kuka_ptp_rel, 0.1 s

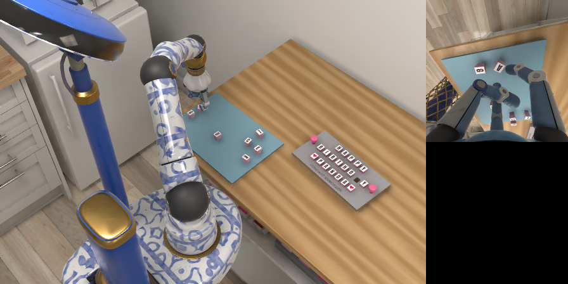R joints -66 53 -31 78 29 58 70, 436 412 61, 0 0 -100, 76 -65 0, 38, tips 0 29 102, 23 13 147, -23 13 147. Torso joints 581. Base. Camera -415 -717 1513, 40 50 -76, 75 -66 -5

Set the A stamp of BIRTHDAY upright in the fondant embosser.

PTP_REL {A1 -0.10, A2 0.23, A3 0.13, A4 -0.38, A5 0.00, A6 0.05, A7 0.09}
GRIP(38.5)
